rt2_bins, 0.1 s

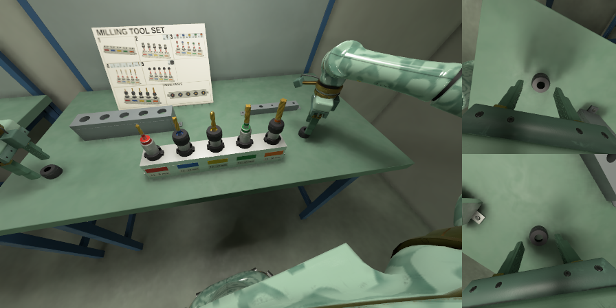R 513 -431 51, 0 0 -100, 77 -63 0, 62. L 612 420 53, -1 0 -100, 100 2 -1, 62. Base. Camera 195 -24 419, 59 -20 -78, -32 -95 0

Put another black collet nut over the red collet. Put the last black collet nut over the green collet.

0 128 128 125 128 128 128 112 129 128 125 128 128 128 112 128 128 128
